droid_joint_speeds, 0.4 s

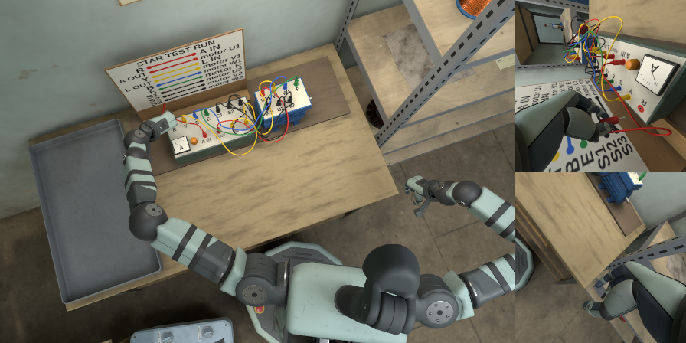R joints 118 65 54 127 58 6 -63, 383 -256 972, -28 -17 -94, 81 49 -33, 17, tips 13 18 104, 13 60 105, 5 36 63, -8 34 56. L joints 132 68 6 68 -6 -33 -133, 543 572 1011, 52 34 -79, -50 86 4, 0, tips 12 -31 104, 16 -49 106, 5 -38 53, -8 -36 47. Torso joints 814. Base. Camera 96 211 2268, 24 3 -97, 11 -99 0

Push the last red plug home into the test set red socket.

[0.00, 0.00, 0.00, 0.00, 0.00, 0.00, 0.00, 0.78, 0.000, 0.000, 0.000, 0.000, 0.000, 0.000, 0.000, 0.000, 0.000, 0.000, 0.000, 0.000, -0.79, 0.01, 0.43, -0.14, -0.51, 0.34, 0.08, 1.00, 0.003, -0.002, 0.002, 0.000, 0.000, 0.000, 0.000, 0.000, 0.000, 0.000, 0.000, 0.000, 0.000, 0.000, 0.000, 0.000]
